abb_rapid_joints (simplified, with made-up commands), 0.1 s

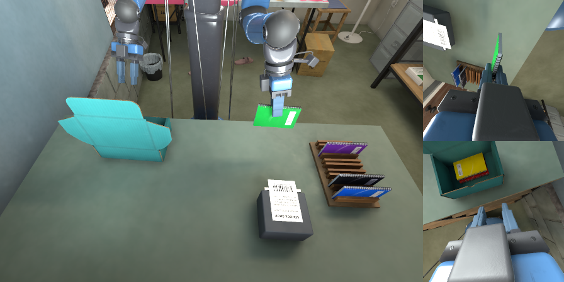R joints -10 -44 132 -7 -53 12, 295 -201 980, 57 0 -82, 0 -100 0, 38. L joints 13 -9 124 -10 -105 -96, 386 324 1019, 13 21 -97, -97 -16 -17, 12. Torso joints 834. Base. Camera 861 214 1455, -60 -11 -80, -19 98 1
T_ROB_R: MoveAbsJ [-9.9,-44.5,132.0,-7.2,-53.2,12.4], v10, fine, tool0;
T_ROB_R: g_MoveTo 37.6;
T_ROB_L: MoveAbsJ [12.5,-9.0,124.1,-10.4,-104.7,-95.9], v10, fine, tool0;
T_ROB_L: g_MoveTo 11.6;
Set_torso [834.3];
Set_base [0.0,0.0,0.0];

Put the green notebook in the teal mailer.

T_ROB_R: MoveAbsJ [-9.8,-44.4,132.0,-7.1,-53.2,12.4], v10, fine, tool0;
T_ROB_L: MoveAbsJ [0.1,-9.9,124.4,-11.8,-104.9,-84.2], v500, fine, tool0;
T_ROB_L: g_MoveTo 7.9;
Set_base [0.0,0.1,0.0];
